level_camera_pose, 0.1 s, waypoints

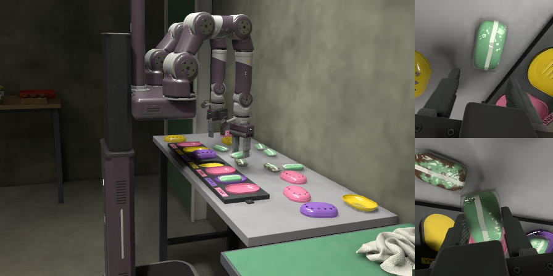R 148 441 1595, 1 100 1, 65 0 -76, 49. L 59 442 1934, 0 100 0, -77 0 -64, 66. Base. Camera 520, 1 23 97, 100 -3 0
R537610649501600501565500424049 L515610733500600500423500436066 B500500500

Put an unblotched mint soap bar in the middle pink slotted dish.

R522611638501600500544500410045 L515610733500600500424500435066
